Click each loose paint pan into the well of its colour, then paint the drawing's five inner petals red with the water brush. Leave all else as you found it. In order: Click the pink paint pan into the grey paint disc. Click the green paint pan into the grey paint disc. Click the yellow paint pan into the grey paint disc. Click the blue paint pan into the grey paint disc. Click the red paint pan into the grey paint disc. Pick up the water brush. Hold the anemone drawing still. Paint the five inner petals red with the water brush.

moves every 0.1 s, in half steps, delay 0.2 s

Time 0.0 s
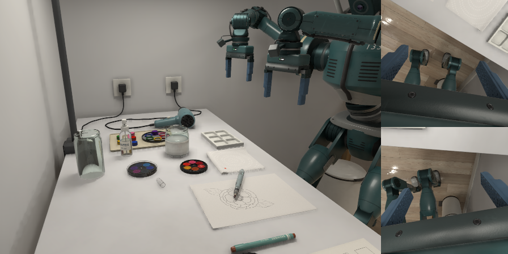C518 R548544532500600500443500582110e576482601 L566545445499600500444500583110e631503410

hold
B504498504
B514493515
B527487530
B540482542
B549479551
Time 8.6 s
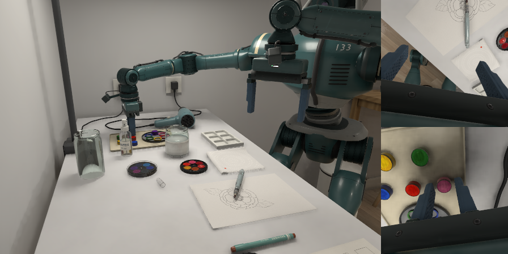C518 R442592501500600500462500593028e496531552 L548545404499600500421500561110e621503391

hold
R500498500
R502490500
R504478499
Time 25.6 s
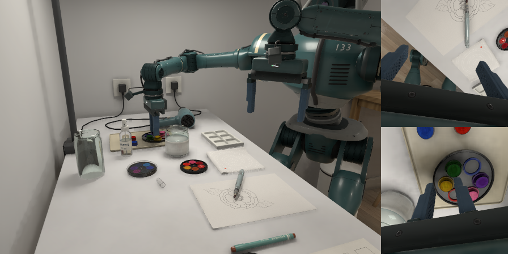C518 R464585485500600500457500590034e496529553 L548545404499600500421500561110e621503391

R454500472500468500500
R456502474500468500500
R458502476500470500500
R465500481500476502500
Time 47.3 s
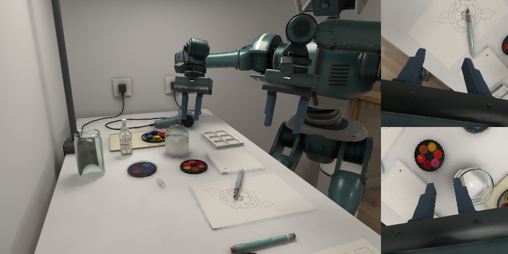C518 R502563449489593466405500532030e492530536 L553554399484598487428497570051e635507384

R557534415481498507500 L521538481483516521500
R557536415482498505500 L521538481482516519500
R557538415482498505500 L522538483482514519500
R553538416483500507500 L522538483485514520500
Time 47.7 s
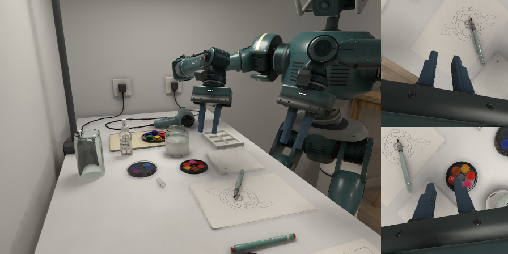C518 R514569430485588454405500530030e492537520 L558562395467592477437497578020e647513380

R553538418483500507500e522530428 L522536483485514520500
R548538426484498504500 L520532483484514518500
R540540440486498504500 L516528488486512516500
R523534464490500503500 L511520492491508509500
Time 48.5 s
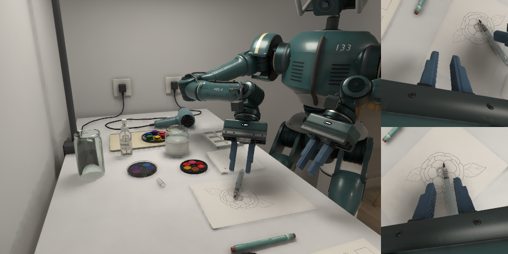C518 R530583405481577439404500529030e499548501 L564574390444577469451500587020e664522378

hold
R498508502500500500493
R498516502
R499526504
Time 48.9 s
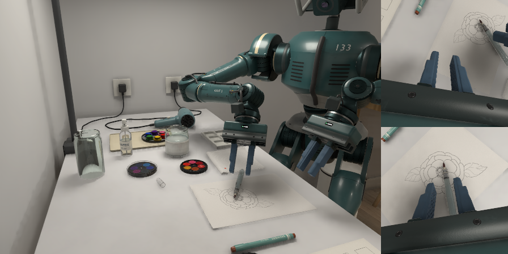C518 R530584405481577439404500529030e499548501 L564574389444577469451500587020e664522378

R501532504
R501532504
R500524502
R500516500
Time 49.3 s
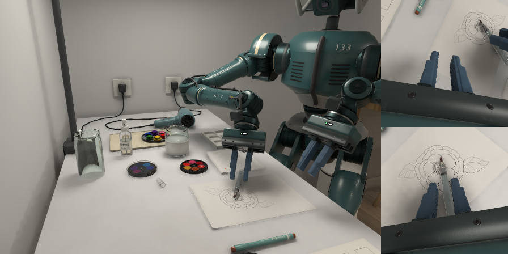C518 R530590406481577439404500529023e500550502 L564574389444577469451500587020e664522378

R500512500
hold
R500502500
R500500500500500500495
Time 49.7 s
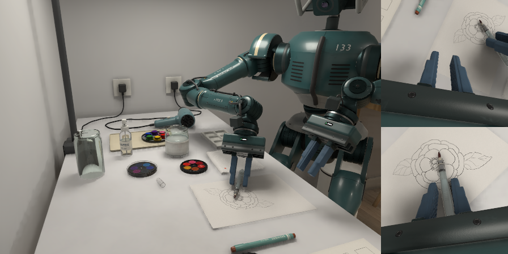C518 R530593406481577439404500529023e500552503 L564574389444577469451500587020e664522378

hold
R500500500500500500497
hold
hold
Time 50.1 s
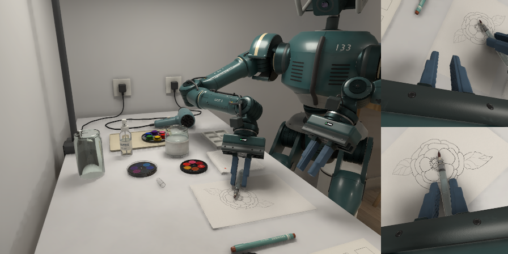C518 R530593406481577439404500529015e501552503 L564574389444577469451500587020e664522378

hold
R500500500500500500507
hold
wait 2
R500500500500500500495
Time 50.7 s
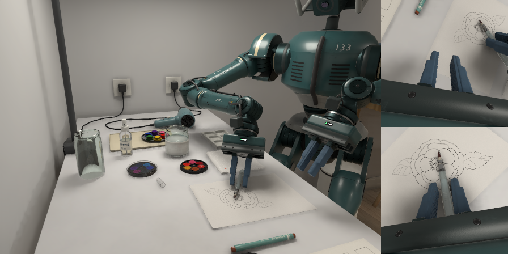C518 R530593406481577439404500529022e501552503 L564574389444577469451500587020e664522378

hold
hold
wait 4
R500500500500500500497
hold
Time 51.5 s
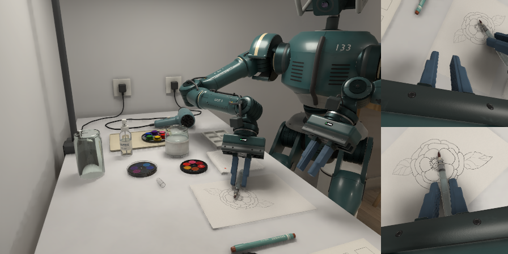C518 R530593406481577439404500529017e501552503 L564574389444577469451500587020e664522378

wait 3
R500492500
R499484504504500499500
R494474513512500496500
R489468522521500493500
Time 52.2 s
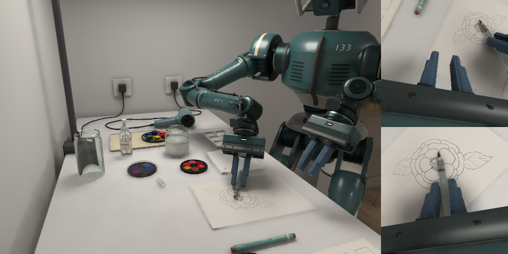C518 R530592406481577439404500529015e500552503 L564574389444577469451500587020e664522378

R484468529529500492500
R481472535533500491500e489456492
R481478537535500489500
R479484539535500489500
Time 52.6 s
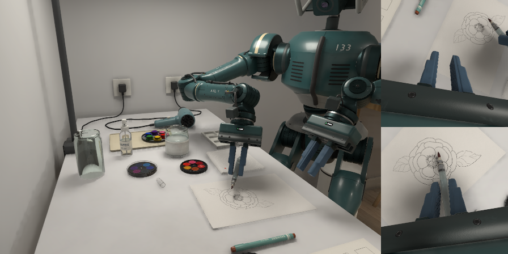C518 R527585411485587453404500529015e498544502 L564574389444577469451500587020e664522378

R479488539535500489500
R477488540535500491500
R477488538535500491500
R479490535533500489500
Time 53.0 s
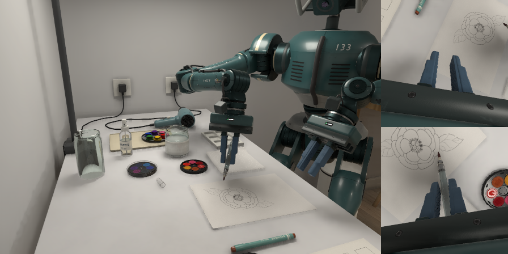C518 R523582419492596473404500529015e497540501 L564574389444577469451500587020e664522378

R484492527525502492500
R490494518518500495500
R495496509
R498498502504500499500
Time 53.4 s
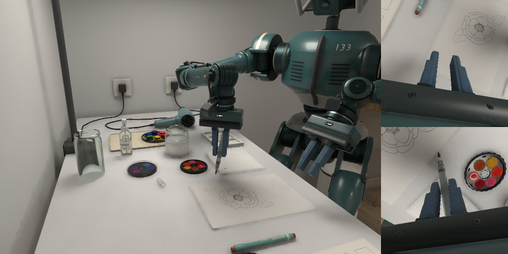C518 R519580426499600496404500529015e497536499 L564574389444577469451500587020e664522378

hold
hold
R493502511 L500506500
R486504526 L500514500
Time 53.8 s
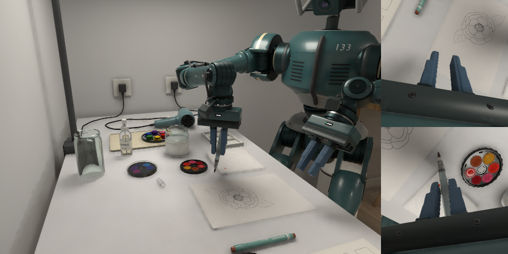C518 R518579427500600500404500529015e497536498 L564574389444577469451500587020e664522378

R480504541 L500528500
R475504550 L500538500
R473506554 L500544500
R475508550 L502544500
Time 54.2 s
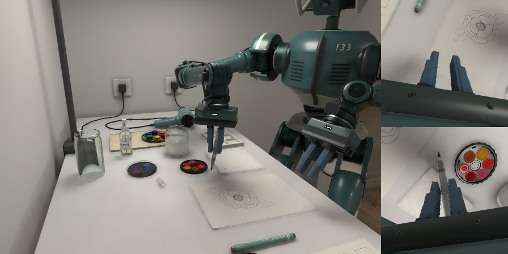C518 R516580432500600500404500529015e495536503 L564577389444577469451500587020e664524378

R481512537 L502542500
R487514524 L500538500
R492514511 L500532500
R496510503 L500524500
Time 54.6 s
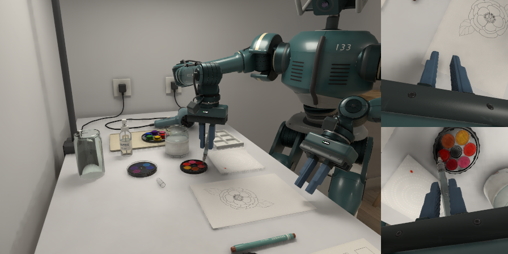C518 R511582442500600500404500529015e493537514 L564587389444577469451500587020e663529379

R502506502 L500516500
R507502503 L500510500
R503500506
R499500504 L500504500
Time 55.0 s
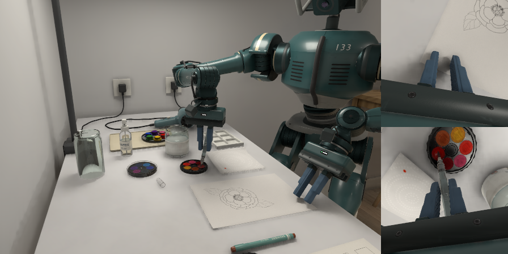C518 R510584444500600500404500529015e493538516 L564592389444577469451500587020e662532379

R494500501
R494500499
R497500496
R501498494
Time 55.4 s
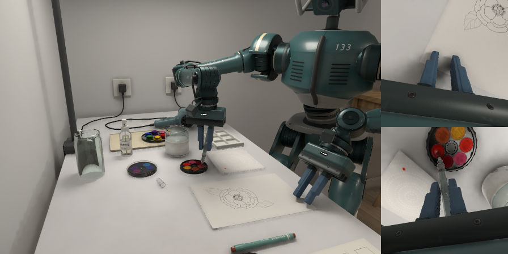C518 R510584444500600500404500529015e493538517 L564592389444576468451500587020e662532379

R503492492
R506488487
R516486471e503490467
R527488452
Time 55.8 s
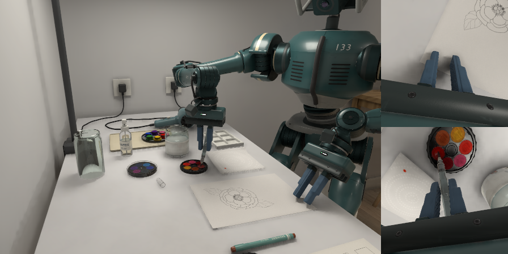C518 R510583443500600500404500529015e493537515 L564592389444576468451500587020e662532379

R537494434
R544502423
R547504419
R545504421
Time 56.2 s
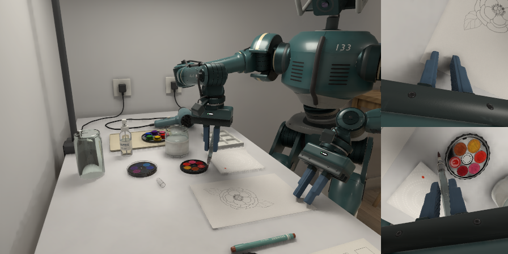C518 R515581434500600500404500529015e495536505 L564592389444576468451500587020e662532379

R540508430498500500500
R534510439
R524510456
R514508472
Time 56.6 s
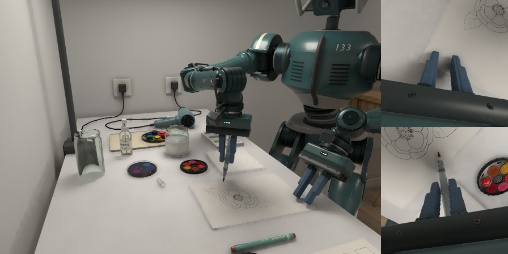C518 R526583416500600500404500529015e504537485 L564592389444576468451500587020e662532379

R506504487
hold
hold
R499508494
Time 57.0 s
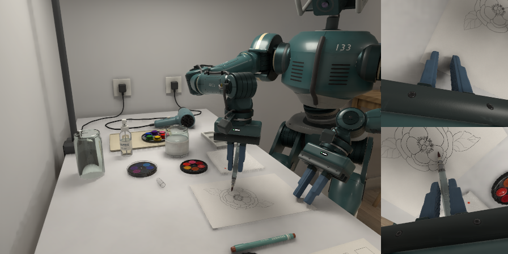C518 R528584411500600500404500529015e506538482 L564592389444576468451500587020e662532379

R496516486
R492512483
R490502483
R495498477
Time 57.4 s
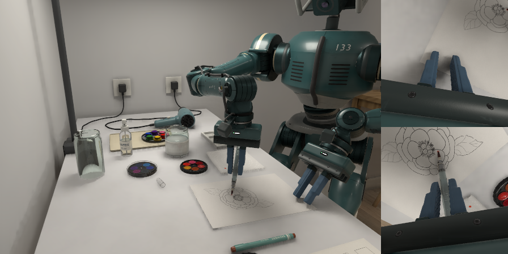C518 R527586408500600500404500529015e508538480 L564592389444576468451500587020e662532379

R504500469
R513500476
R518500487e510494486
R520500487e510492486
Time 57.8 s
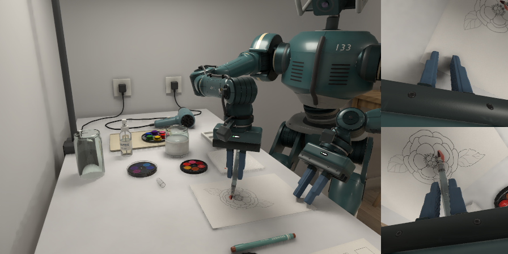C518 R528586403500600500404500529015e510538477 L564592389444576468451500587020e662532379

R520500483
R523500493
R525500505
R526502514
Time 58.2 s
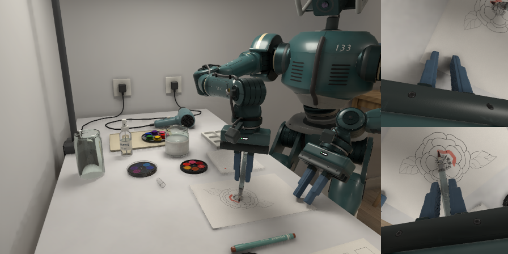C518 R532586401500600500404500529015e513536473 L564592389444576468451500587020e662532379

R523502519
R511500523
R499500524
R497500525
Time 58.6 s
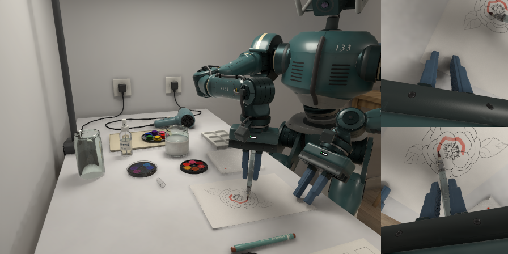C518 R537586404500600500404500529015e513538474 L564592389444576468451500587020e662532379

R501500522
R493500519
R482500517
R478500513
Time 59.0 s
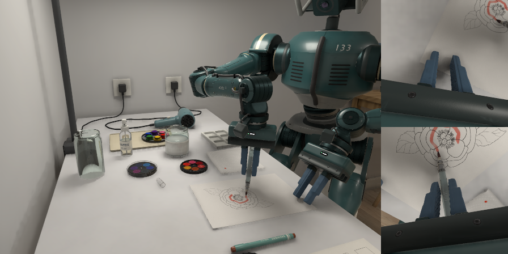C518 R536586409500600500404500529015e509539479 L564592389444576468451500587020e662532379

R477500509
R475502506
R476502501
R480502491
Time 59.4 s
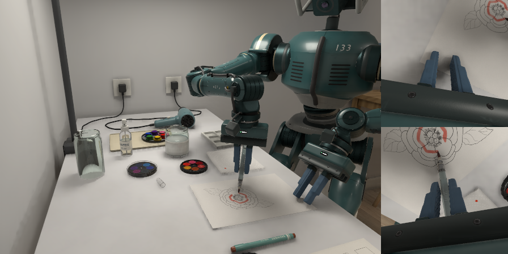C518 R532586412500600500404500529015e507539481 L564592389444576468451500587020e662532379

R485498480
R489492479
R490484487
R487480508
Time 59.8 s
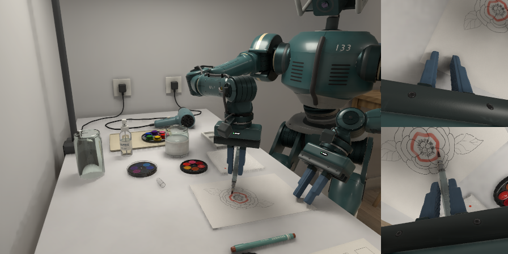C518 R528585409500600500404500529015e507538480 L564592389444576468451500587020e662532379

R482482529
R471486555e465490550
R464488576
R458492589
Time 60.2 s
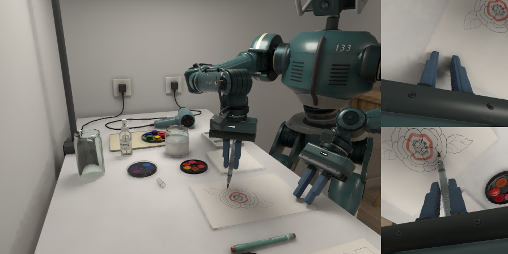C518 R524581414500600500404500529015e503536486 L564592389444576468451500587020e662532379

R457500593
R455504593
R460506585
R471510563
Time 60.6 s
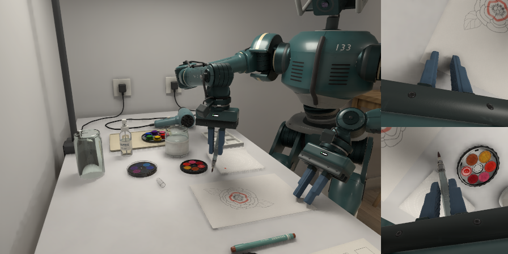C518 R515581434500600499404500529015e495536506 L564592389444576468451500587020e662532379

R481514539
R490516516
R494512503
R502506500
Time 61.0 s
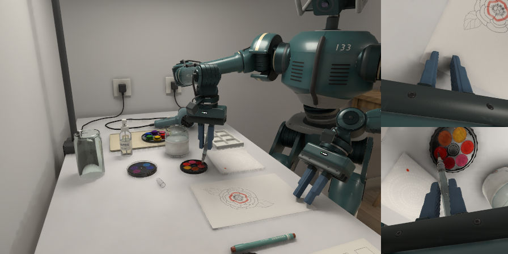C518 R510583444500600500404500529015e493537515 L564592389444576468451500587020e662532379

R505502503
R503500506
R499500506
R494500503
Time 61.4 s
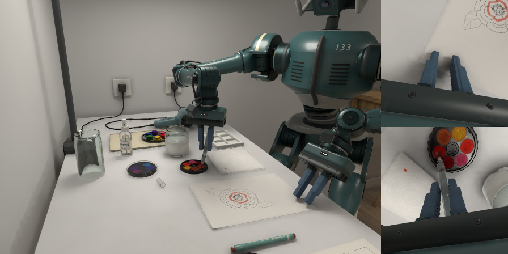C518 R510584444500600500404500529015e493537516 L564592389444576468451500587020e662532379

R493500497
R497500494
R501500494
R501500496
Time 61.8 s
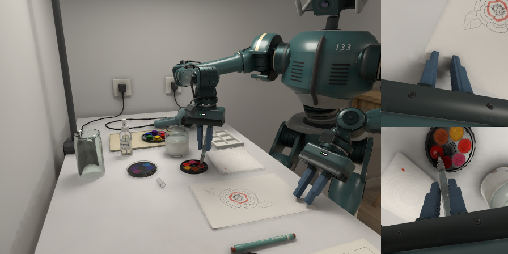C518 R510584444500600500404500529015e493537517 L564592389444576468451500587020e662532379

hold
hold
R503492493
R508486485
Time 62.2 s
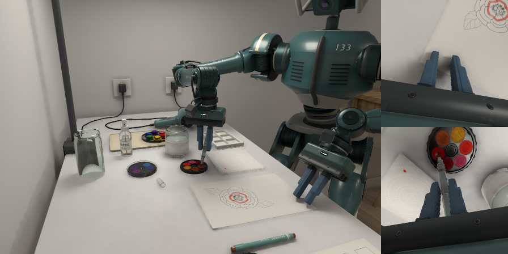C518 R510584444500600500404500529015e493537516 L564592389444576468451500587020e662532379

R522486458
R536490430
R550498412e527494403
R555504403
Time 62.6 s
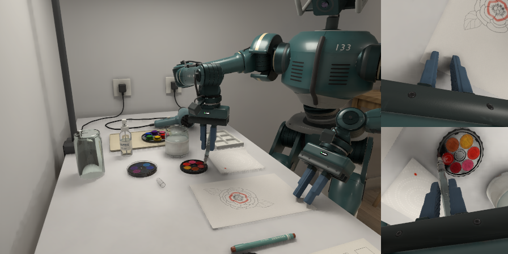C518 R514581435500600500404500529015e495537506 L564592389444576468451500587020e662532379

R551506406
R545510417
R532510441
R519512463
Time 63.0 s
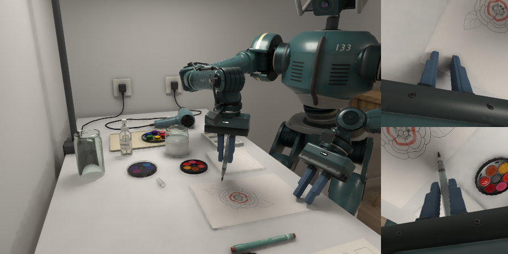C518 R524582418500600500404500529015e501537490 L564592389444576468451500587020e662532379

R507514479
R500518486
R490512487
R486504486
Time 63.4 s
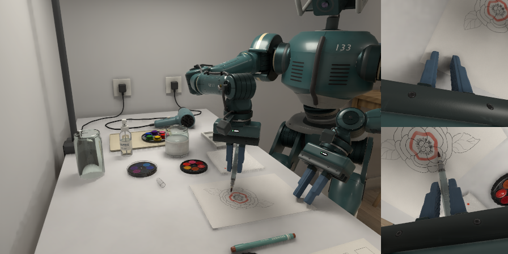C518 R527585410500600500404500529015e507538481 L564592389444576468451500587020e662532379

R489498481
R497498476
R504500473
R511500476
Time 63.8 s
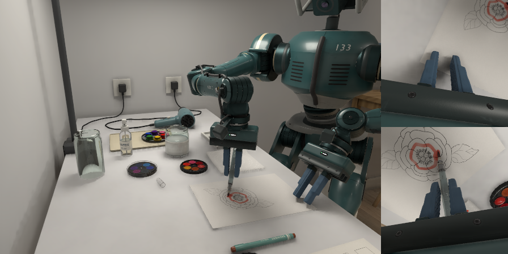C518 R525586406500600500404500529015e509537478 L564592389444576468451500587020e662532379

R516500486
R520500495
R517502492
R514502484
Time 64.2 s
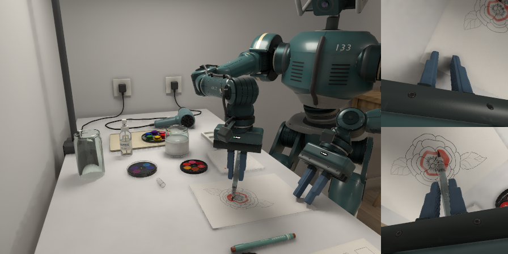C518 R529586402500600500404500529015e511537475 L564592389444576468451500587020e662532379

R518500485
R523500495
R523500507
R520500513
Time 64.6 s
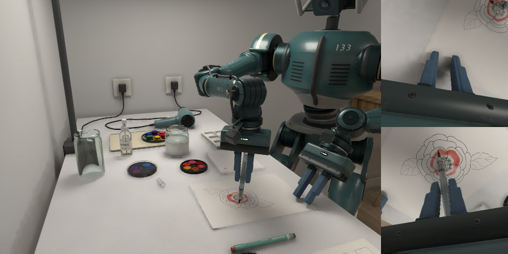C518 R533586400500600500404500529015e514537472 L564592389444576468451500587020e662532379

R520500513
R520500513
R511500519e489496510
R499500524
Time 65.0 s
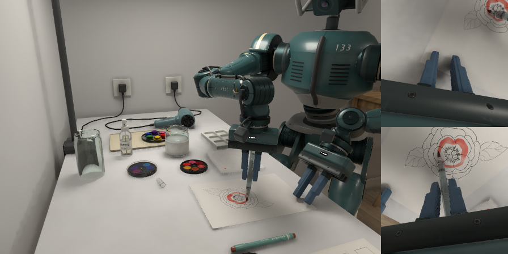C518 R537586403500600500404500529015e513538474 L564592389444576468451500587020e662532379

R495500521
R498502516
R501502518
R499500522
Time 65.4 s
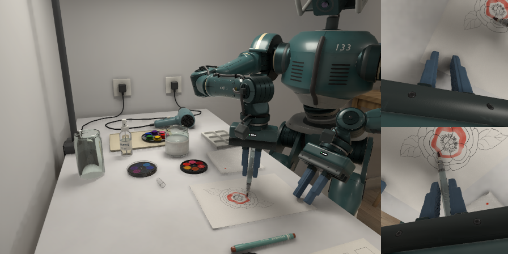C518 R537586407500600500404500529015e510538477 L564592389444576468451500587020e662532379

R491500520
R480500513
R477500507
R480500503
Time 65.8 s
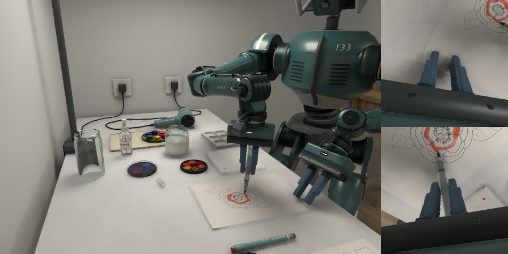C518 R536586411500600500404500529015e508539480 L564592389444576468451500587020e662532379

R483500507
R481500511
R479502505
R477502491
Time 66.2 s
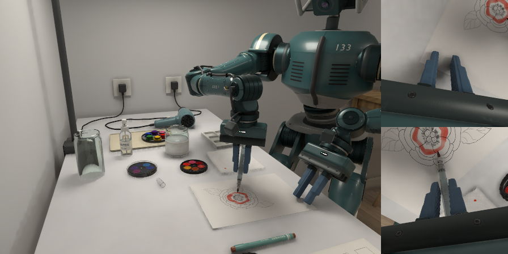C518 R531586413500600500404500529015e506539483 L564592389444576468451500587020e662532379

R483500482
R493498479
R493492483
R490484489
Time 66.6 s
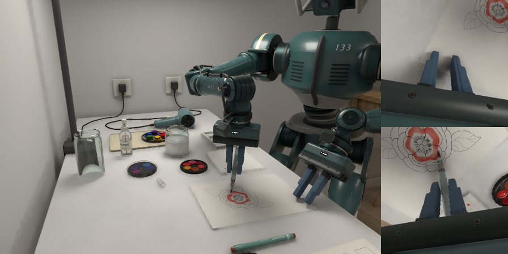C518 R528586411500600500404500529015e506538483 L564592389444576468451500587020e662532379

R493488495
R498496498
hold
hold
